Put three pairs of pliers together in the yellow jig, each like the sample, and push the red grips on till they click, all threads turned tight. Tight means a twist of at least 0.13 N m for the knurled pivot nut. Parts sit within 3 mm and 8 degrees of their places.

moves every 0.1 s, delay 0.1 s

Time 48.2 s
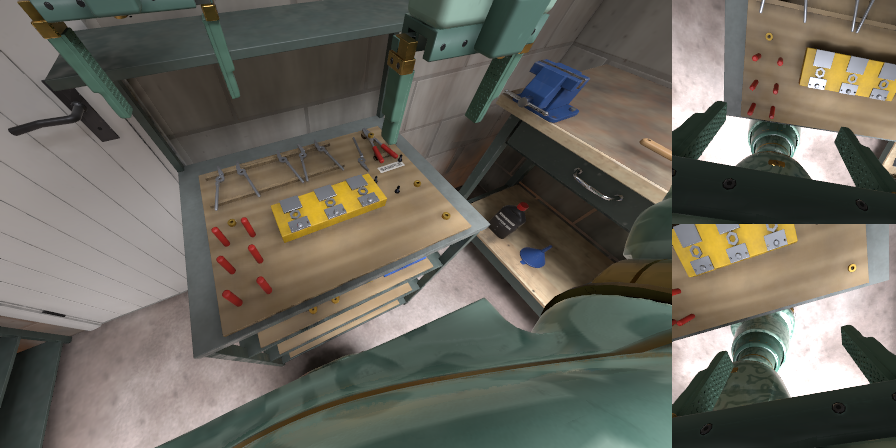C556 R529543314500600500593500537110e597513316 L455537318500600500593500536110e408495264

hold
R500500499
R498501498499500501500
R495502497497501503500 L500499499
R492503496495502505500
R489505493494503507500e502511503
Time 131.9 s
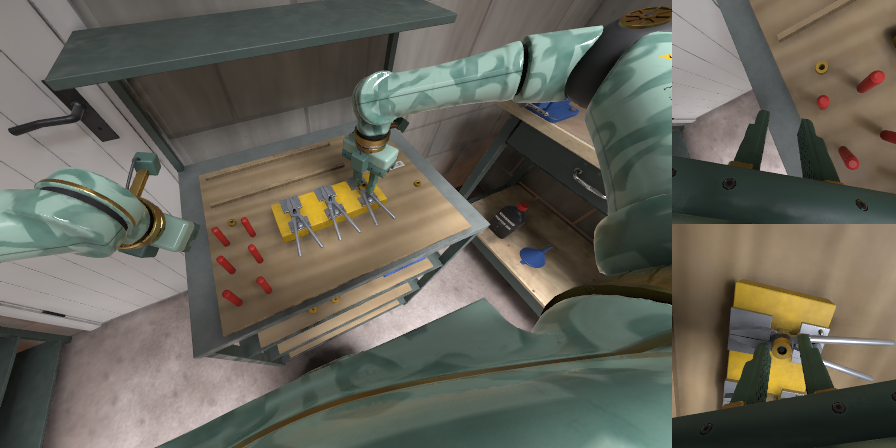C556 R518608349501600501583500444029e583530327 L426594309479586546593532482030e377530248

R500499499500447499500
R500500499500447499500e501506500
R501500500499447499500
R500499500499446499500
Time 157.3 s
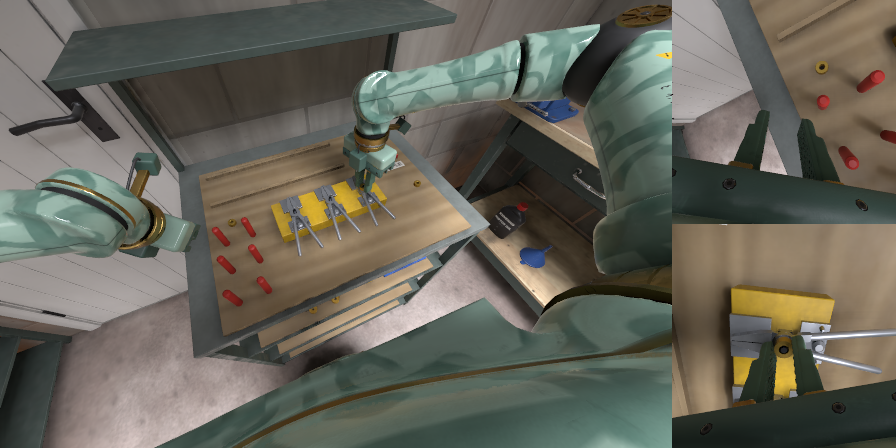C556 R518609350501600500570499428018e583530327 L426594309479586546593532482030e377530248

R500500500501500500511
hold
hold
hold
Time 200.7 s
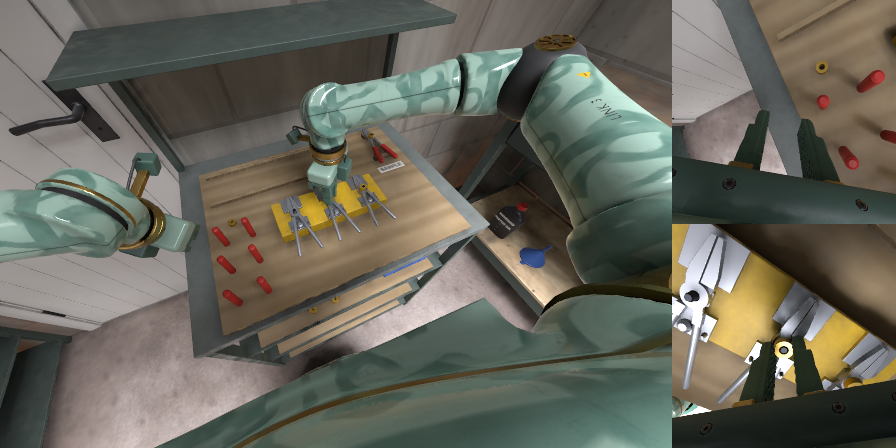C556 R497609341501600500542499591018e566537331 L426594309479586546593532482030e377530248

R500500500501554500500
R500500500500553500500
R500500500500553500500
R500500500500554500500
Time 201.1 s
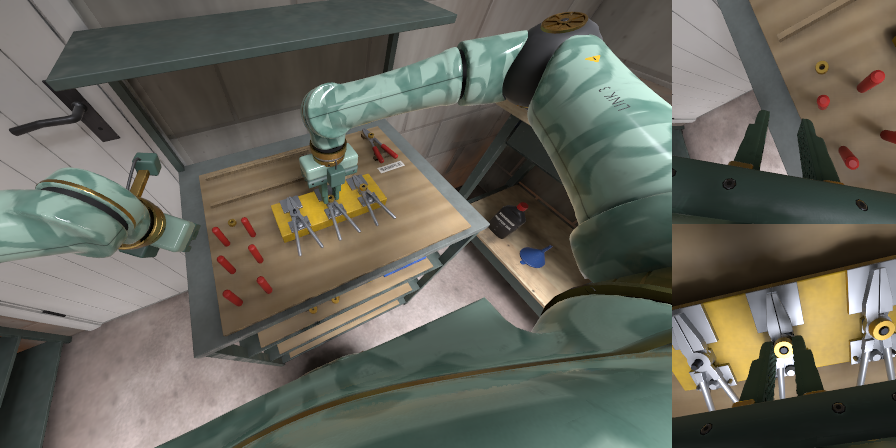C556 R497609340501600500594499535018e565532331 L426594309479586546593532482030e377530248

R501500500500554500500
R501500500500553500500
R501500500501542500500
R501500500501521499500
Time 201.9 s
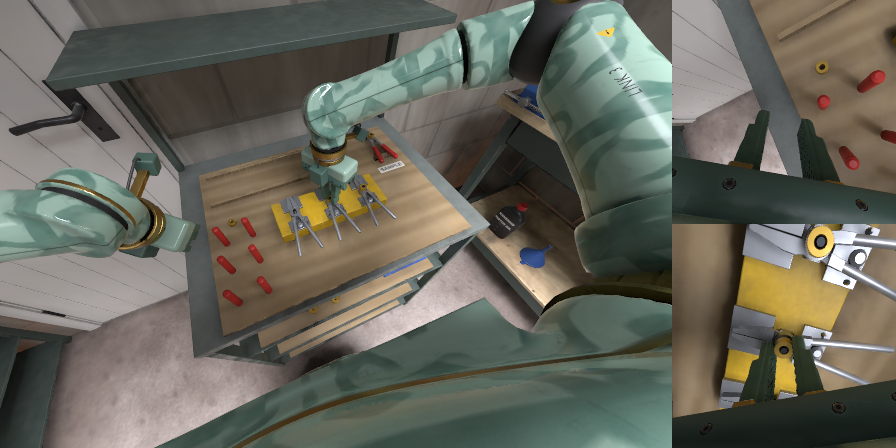C556 R497609340501600500582500442018e563525331 L426594309479586546593532482030e377530248

R501500500500500499511
hold
R500499500
hold
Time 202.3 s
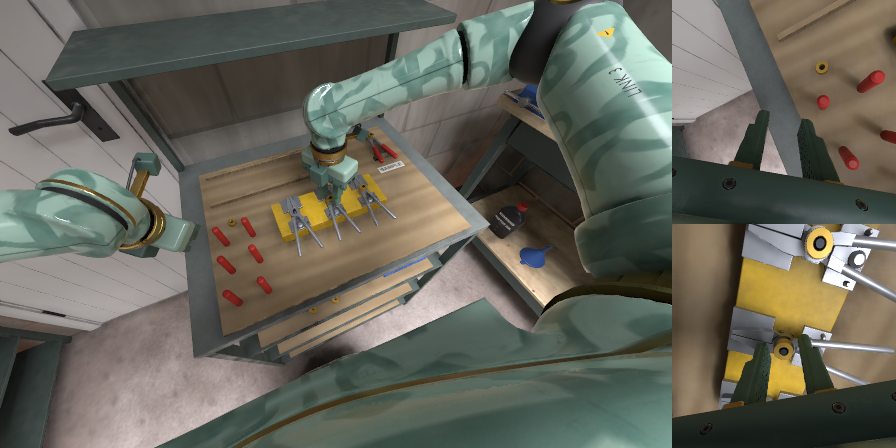C556 R497609340501600500581499442029e563525330 L426594309479586546593532482030e377530248

R500499499500488500500
R500500499500467500500
R500500500500452501500
R500500500500447500500
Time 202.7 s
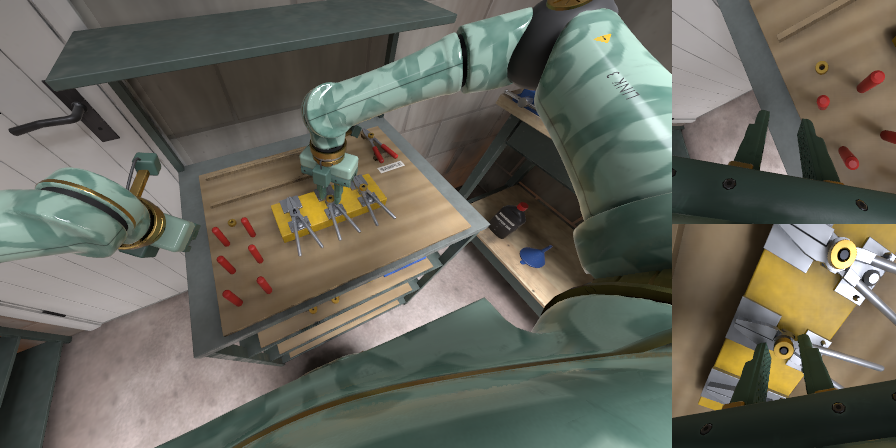C556 R497609340501600500595499470029e563526331 L426594309479586546593532482030e377530248

R500499500500447500500
R500499499500447500500
R501500499500446500500
R501500499500446500500
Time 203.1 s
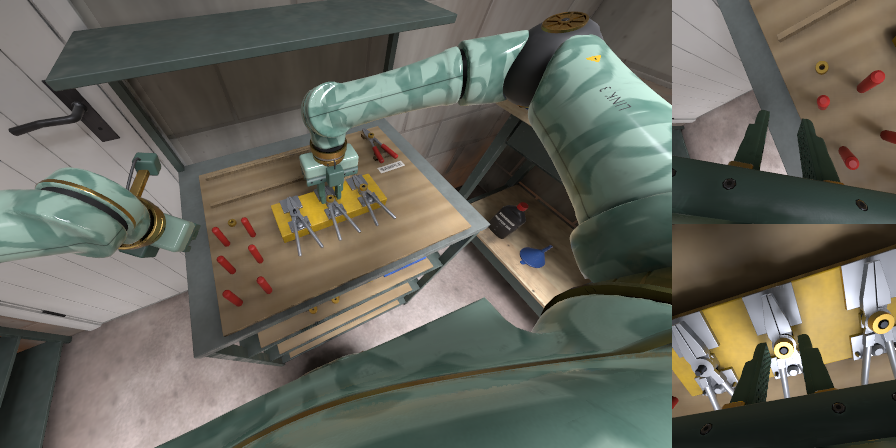C556 R497609340501600500589499545029e566532331 L426594309479586546593532482030e377530248

R500500500500446500500
R500500500500447500500
R500500500500447500500
R500500499500447500500
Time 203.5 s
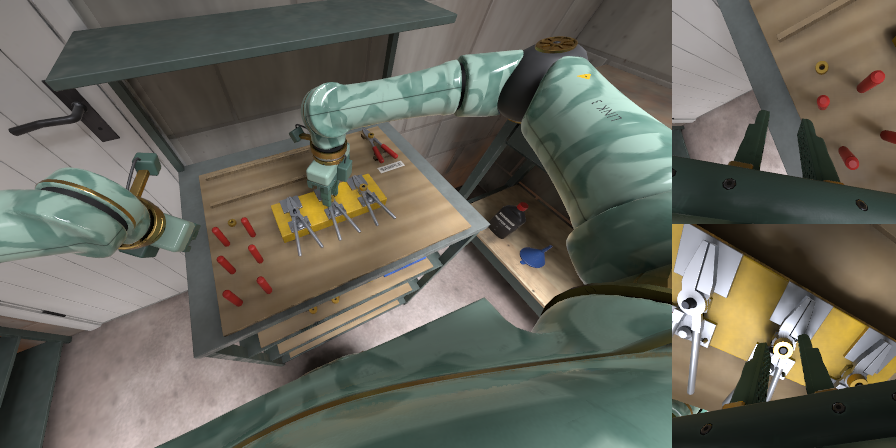C556 R497609341501600500531499595029e567538331 L426594309479586546593532482030e377530248

R500500499500446500500
R500499499501446500500
R500499500501447500500e501507500
R500499500500447500500
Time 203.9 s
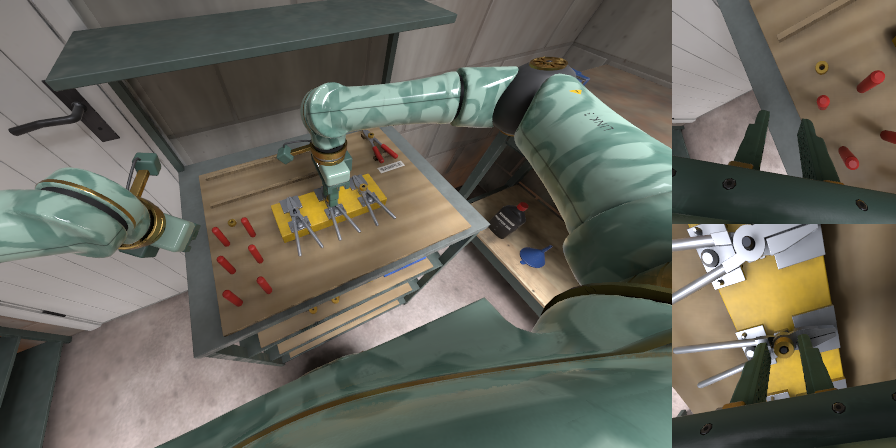C556 R497609340501600501454500589029e568543331 L426594309479586546593532482030e377530248

R500500500500446500500
R500500499500446500500
R501500499500447500500
R500499499500447500500
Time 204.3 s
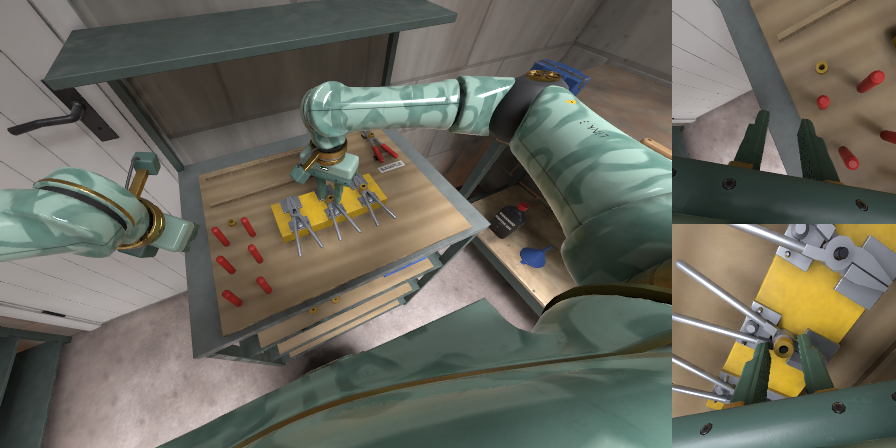C556 R497608340501600500405500530029e568546331 L426594309479586546593532482030e377530248

R500500500500446500500
R500500500500446500500
R500500499500447500500
R500499499500447500500
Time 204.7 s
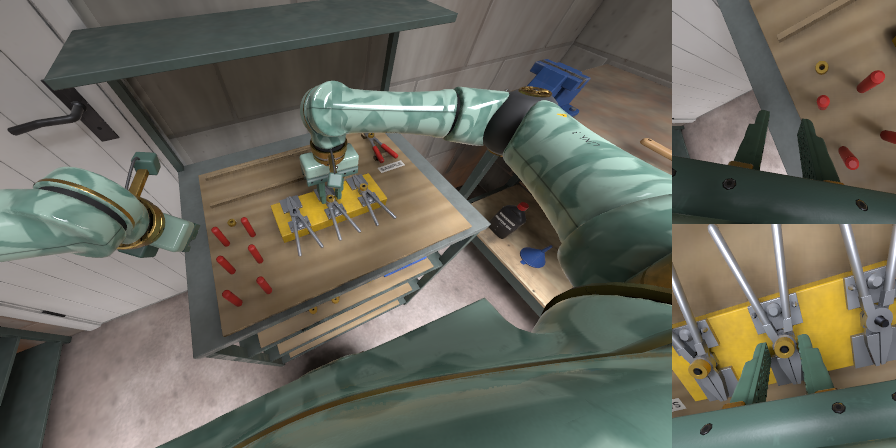C556 R497608340501600500411501454029e569551330 L426594309479586546593532482030e377530248

R500499500500458500500
R500500500500479500500
hold
hold
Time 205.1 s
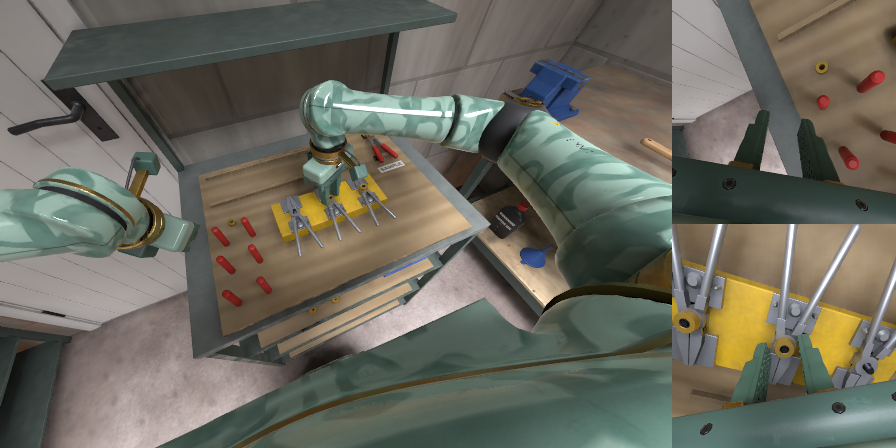C556 R497608340501600500442501418029e568554329 L426594309479586546593532482030e377530248

R501499499500500500482
hold
hold
hold
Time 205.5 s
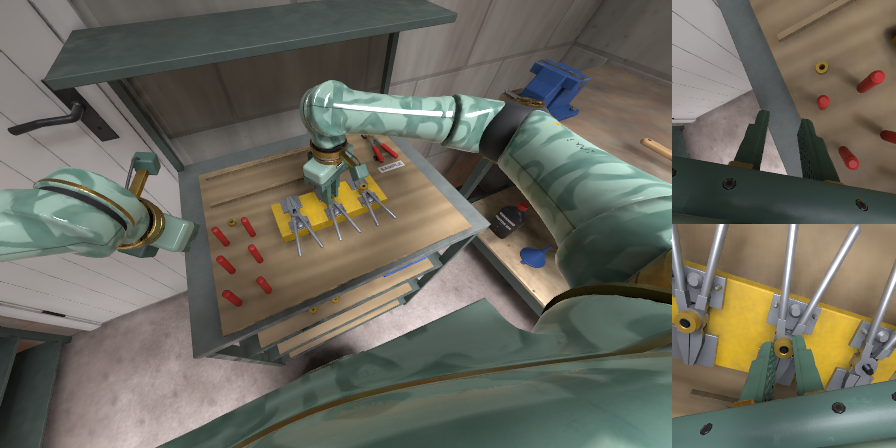C556 R497608340501600500443501418018e568554329 L426594309479586546593532482030e377530248

R500500500500512500492
R500500500500532500500
R500500500501546500500
R500500500501551500500
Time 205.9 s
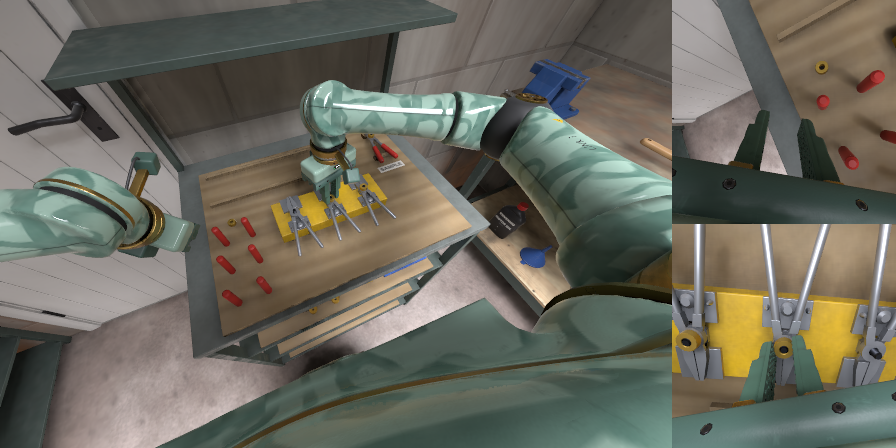C556 R497608340501600500421501439018e568553330 L426594309479586546593532482030e377530248

R500501500500552500500
R500500500500552500500
R500500500501552500500
R500500500501552500500
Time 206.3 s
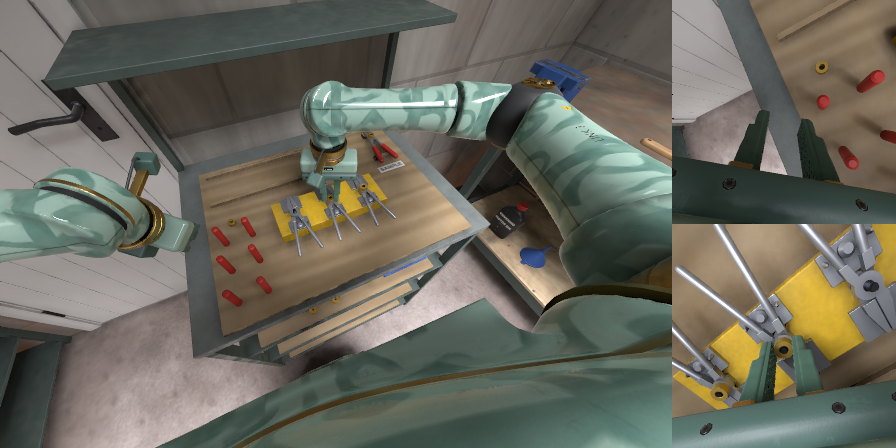C556 R497608340501600500401501510018e568548330 L426594309479586546593532482030e377530248

R500500500500552500500
R501500500500552500500
R501500500501552500500
R500500500501551500500
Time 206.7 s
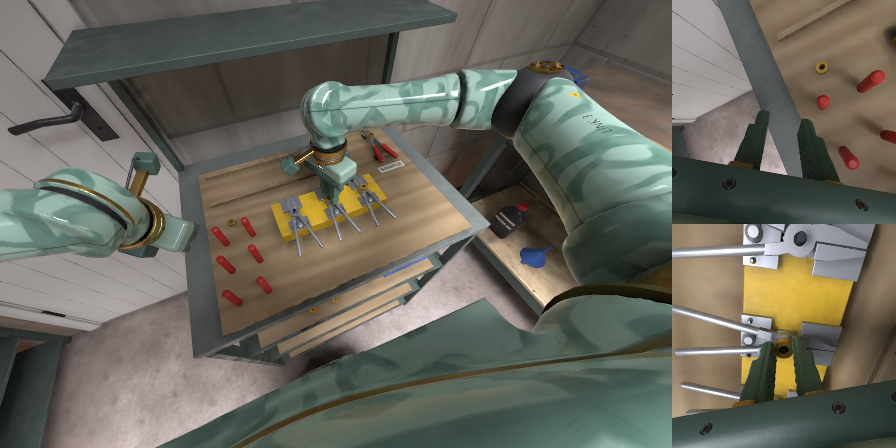C556 R497608340501600500435500576018e568544331 L426594309479586546593532482030e377530248

R500500500500551500500
R501500500500552500500
R501500500500552500500
R501500500500552500500
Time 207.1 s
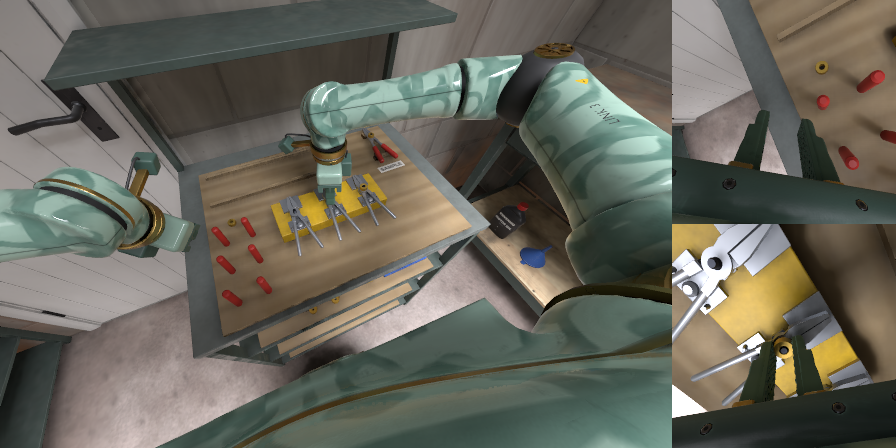C556 R497608340501600501505499600018e567539331 L426594309479586546593532482030e377530248

R501500500500552500500
R501500500500552500500
R500500500500552500500
R500500500500552499500
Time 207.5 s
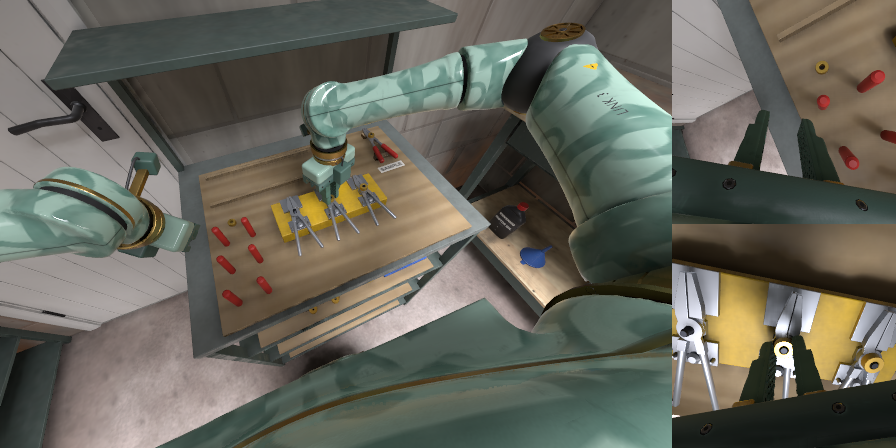C556 R497608340501600500572499569018e567534331 L426594309479586546593532482030e377530248

R500500500500541500500
R501500500500521500500
hold
hold
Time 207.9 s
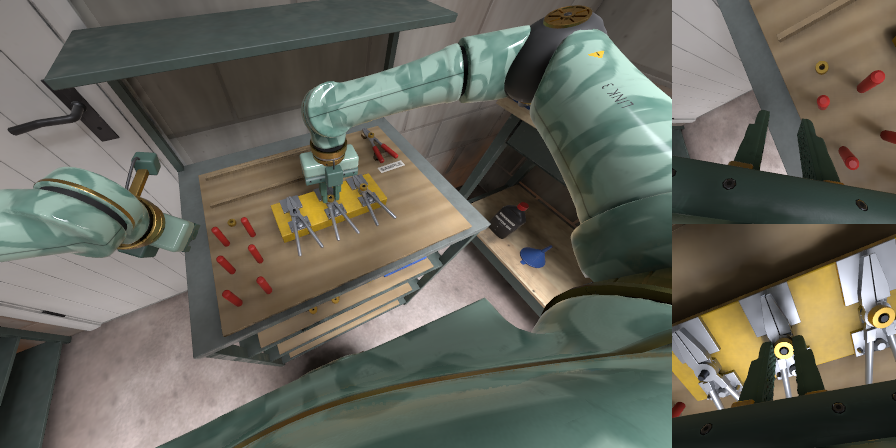C556 R497608340501600500595499530019e565531331 L426594309479586546593532482030e377530248

R500500500500521500500
R500500500500538500500
R500500500501529500500
R501499499501511500500
